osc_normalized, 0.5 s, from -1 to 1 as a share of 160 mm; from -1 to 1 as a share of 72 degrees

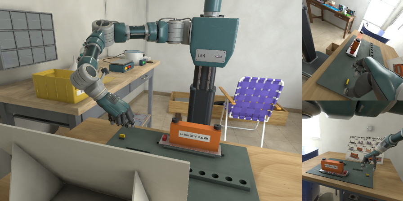R 465 -270 894, -26 0 -97, 2 100 0, 51, tips 14 8 126, 21 89 128, 5 59 114, -10 40 66, -22 40 59. Base. Camera 1102 28 1250, -90 -26 -35, -29 96 4

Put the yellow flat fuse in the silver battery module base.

[0.000, 0.000, 0.000, 0.000, 0.000, 0.000, -0.48, 0.006, -0.062, -0.012, -0.020, 0.049, -0.015, 0.009, -0.032, -0.145, 0.000, 0.000, 0.000, 0.000, 0.000, 0.000, 0.000, 0.000, 0.000]
